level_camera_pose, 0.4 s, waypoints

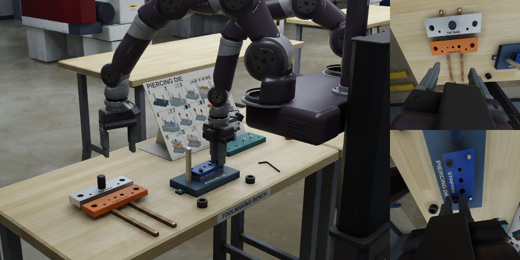R 74 664 1602, 0 100 0, -74 0 68, 20. L -219 550 1406, -1 100 0, 87 1 50, 70. Base. Camera 736, 0 33 94, 100 0 0
R518666651500600500426500568020 L445638602499600500587501550070 B500500500

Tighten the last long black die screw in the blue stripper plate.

R518666651500600500402500478020
